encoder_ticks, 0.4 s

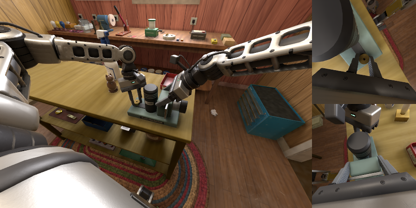R joints 119 -3 -131 84 0 31 -74, 417 164 1011, -11 67 -73, 99 16 0, 79. L joints 109 64 -118 105 108 -78 -92, 397 288 950, -13 -16 -98, -79 61 0, 27. Torso joints 421. Base. Head 27 45. Camera 112 37 1297, 63 32 -70, 45 -89 0
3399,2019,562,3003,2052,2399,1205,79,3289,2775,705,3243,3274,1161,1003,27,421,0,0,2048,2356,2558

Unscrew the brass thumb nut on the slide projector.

3397,2017,562,2999,2053,2402,1205,72,3320,2847,684,3325,3206,1251,1550,19,421,0,0,2048,2355,2557
